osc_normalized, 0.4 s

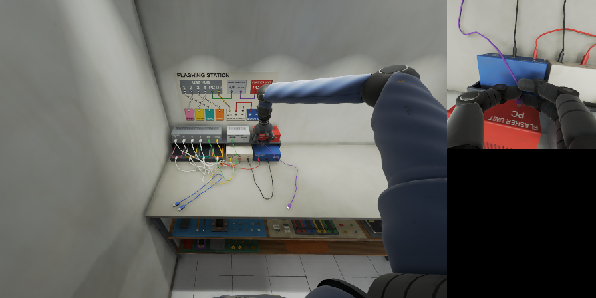R 892 -401 132, 10 -16 -98, 13 98 -14, 0, tips 0 -12 159, 15 2 160, -15 11 161. Base. Camera 142 -20 760, 75 -11 -65, -15 -99 0

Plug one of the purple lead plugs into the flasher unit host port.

[0.036, -0.005, -0.020, 0.035, -0.002, 0.012, 1.00, 0.000, 0.000, 0.000, 0.000, 0.000, 0.000, 0.000, 0.000, 0.000, 0.000, 0.000, 0.000]
